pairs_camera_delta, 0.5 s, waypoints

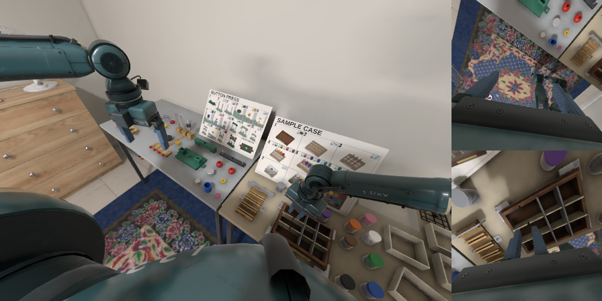R 257 230 555, 0 74 68, 63 52 -57, 22. L -230 -26 439, 0 73 68, 96 19 -20, 110. Base. Head 16 43. Camera 1407, 0 -73 -68

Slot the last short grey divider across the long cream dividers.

R: position x=-48 y=-46 z=+50 rotation rx=-0.1 ry=+27.1 rz=+25.0 | L: rotation rx=+0.0 ry=+0.0 rz=+0.0 | base forward=+0 left=+0 turn_left=+0.0
